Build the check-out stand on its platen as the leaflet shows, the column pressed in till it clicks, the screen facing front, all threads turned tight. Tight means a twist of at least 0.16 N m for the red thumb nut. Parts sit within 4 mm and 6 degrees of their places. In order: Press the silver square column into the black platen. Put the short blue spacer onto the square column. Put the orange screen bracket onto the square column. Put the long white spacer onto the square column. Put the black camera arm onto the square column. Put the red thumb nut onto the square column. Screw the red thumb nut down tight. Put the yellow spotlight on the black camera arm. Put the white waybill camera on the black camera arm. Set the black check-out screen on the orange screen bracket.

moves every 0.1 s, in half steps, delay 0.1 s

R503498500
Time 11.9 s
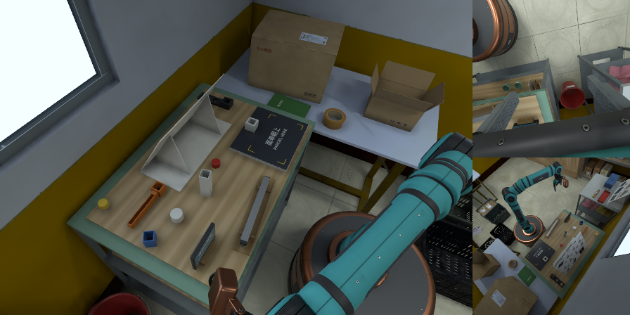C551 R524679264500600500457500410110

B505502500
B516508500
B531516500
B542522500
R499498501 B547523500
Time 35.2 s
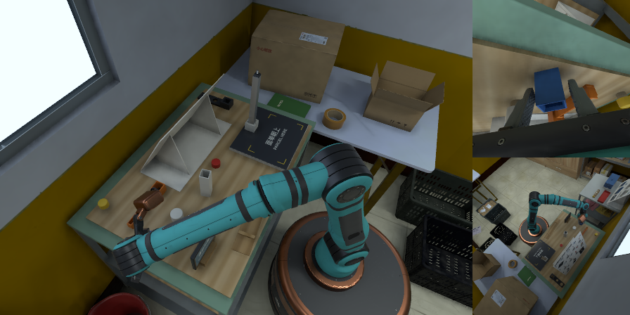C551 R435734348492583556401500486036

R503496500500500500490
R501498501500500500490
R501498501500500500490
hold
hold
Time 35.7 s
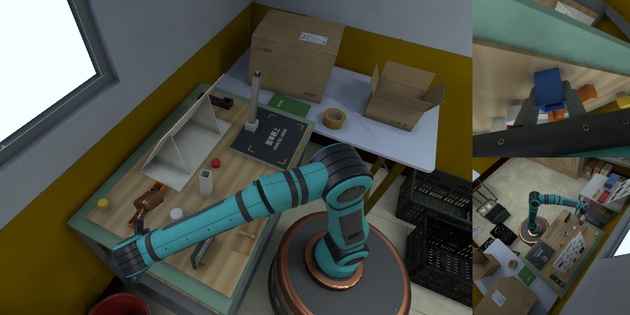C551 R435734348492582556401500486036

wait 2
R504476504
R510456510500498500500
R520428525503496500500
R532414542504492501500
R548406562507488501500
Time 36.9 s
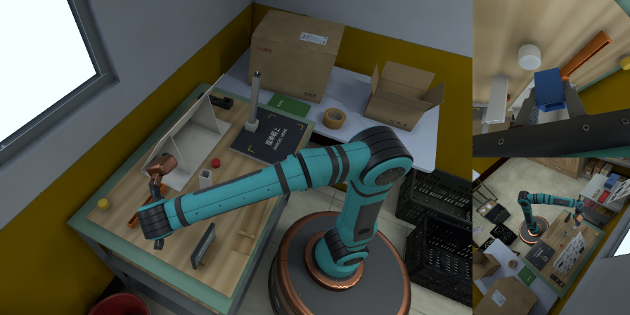C551 R450708368482579558405500470036

R572420601504470501500
R573422603503470503500
R573422603503468503500
R573424603501470501500
R573424603501470501500
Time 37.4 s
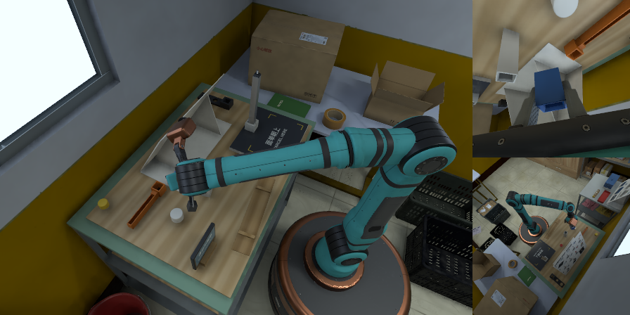C551 R464694388469578554413500450036

R572424604501472501500
R571424606501472501500
R571424606501474501500
R568424606501476501500
R568424606501478501500
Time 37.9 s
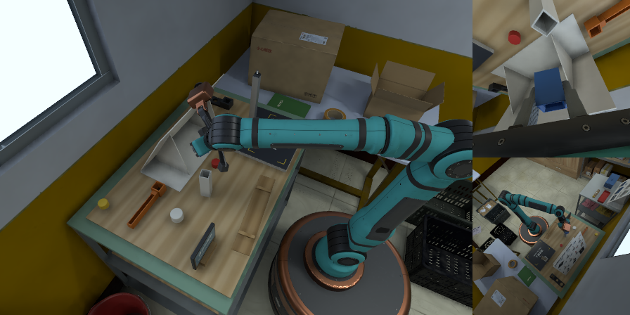C551 R478679409459578547425500434036

R565424606500480500500
R564422607500480500500
R562422609499482499500
R562422609499482499500
R562422609500484497500
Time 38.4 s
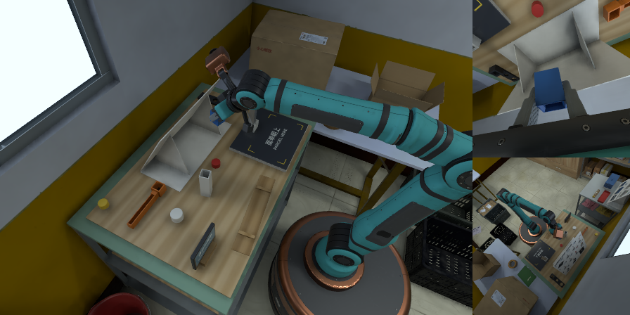C551 R489666429454579540434499425036

R562424609500484497500
R562426612500484497500
R564430613500484497500
R567434613500484497500
R568442614500484497500
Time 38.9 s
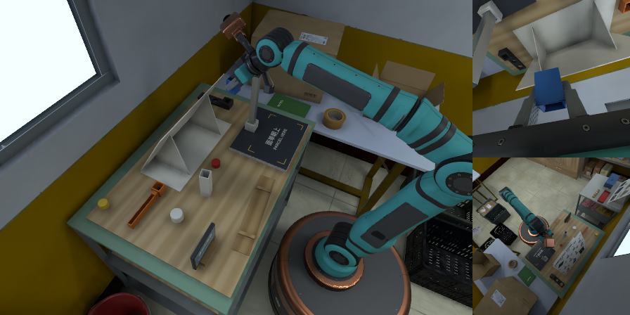C551 R501651451451580534443500418036

R572454615498484496500
R578470615498486496500
R578496607498486496500
R573516591499488499500
R558532566499490499500
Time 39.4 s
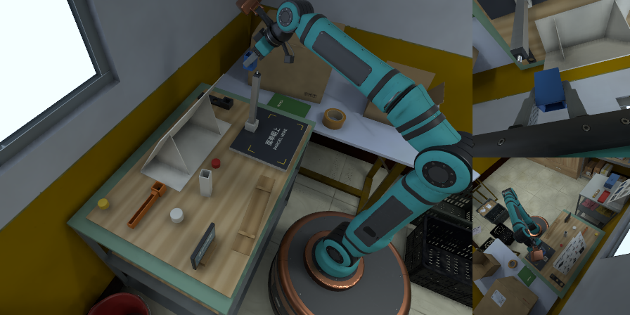C551 R517646475449582526453499412036

R539536543
R522528521
hold
R504504501501500499500
hold
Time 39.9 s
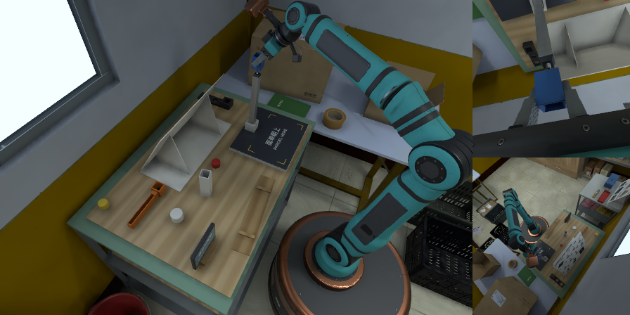C551 R522651481449582525455499410036

hold
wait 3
R501498493
hold
hold
hold
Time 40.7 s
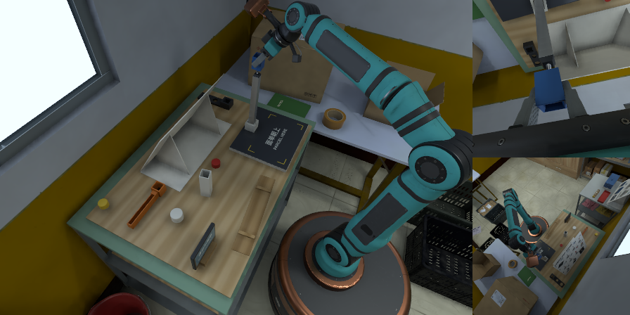C551 R522651481449583525456500410036

hold
R500514497501500501504
R501530496
R501542496
R503544497
R501544499
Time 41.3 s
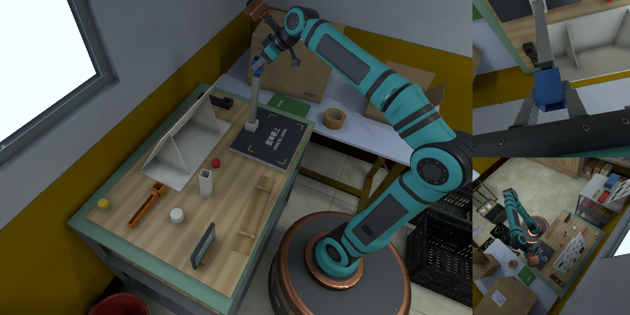C551 R522655480449582525456500410036

R501548499
R500560497502500504500
R500572497503500508500
R499568499509500520500
R497556500515500531500
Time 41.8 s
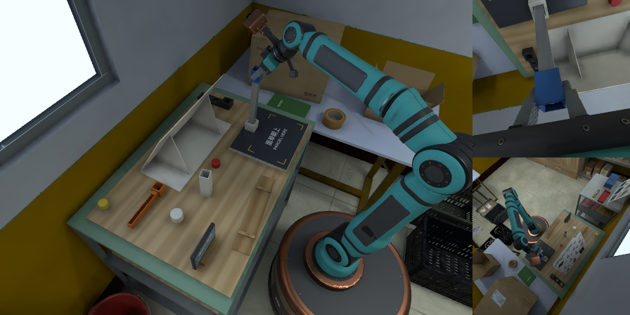C551 R522666480448581526456500410036

R496542499521500539500
R496536499522500543500
R497534500522500543500
R497536500521500545500
R499536499521500545500
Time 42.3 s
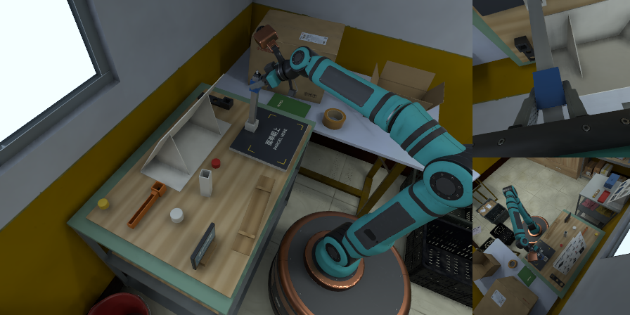C551 R521676481430563534456500410036

R500536500521500545500
R501550499518500539500
R501568499515500531500
R501592499
R501610499504500507500
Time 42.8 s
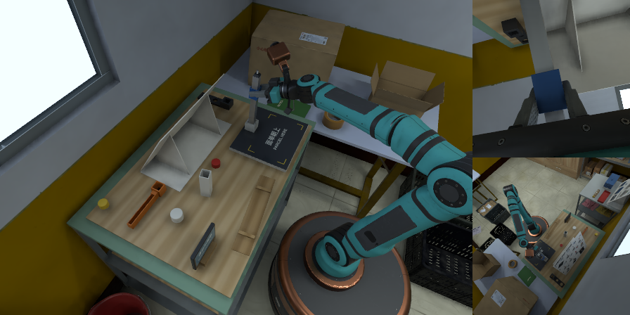C551 R521686481416535541456500410036

R501622499499500499500
R501624499497500494500
R501612499497500494500
R501592496497500494500
R500566497
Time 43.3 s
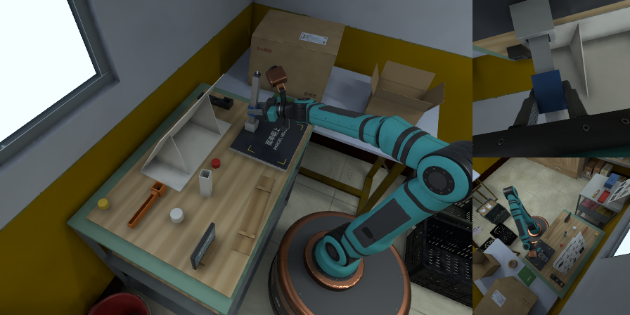C551 R521708481416535542456500410036

R500544497
R501522499
hold
hold
hold
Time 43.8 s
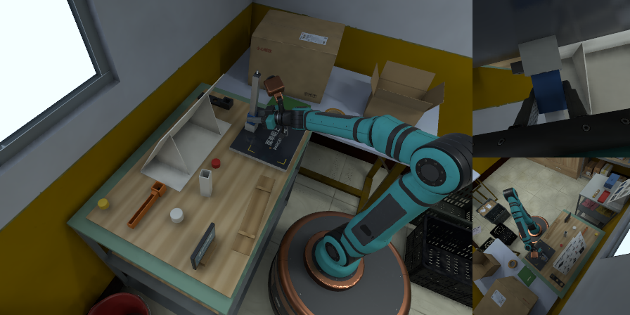C551 R521717481417537541456500410036

R501500499500500500526
hold
hold
hold
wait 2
R518490490
